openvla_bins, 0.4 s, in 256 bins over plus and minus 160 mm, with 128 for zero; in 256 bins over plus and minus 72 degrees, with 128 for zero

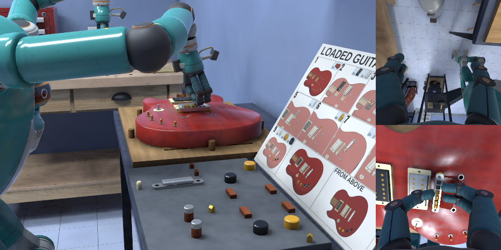R 29 -58 1169, 21 91 35, 39 25 -88, 12, tips 0 -15 130, 12 13 130, -12 14 131. L -296 -271 1536, 1 96 29, 22 28 -93, 126, tips 0 75 145, 12 -74 147, -12 -74 147. Base. Camera 1209, 0 -96 -29

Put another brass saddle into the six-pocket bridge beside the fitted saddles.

137 119 90 129 140 131 25 128 128 128 128 129 129 128 127 127 128 128 128 128 128 128 255 128 128 128 128 128 128 128 128 128 128 128 128
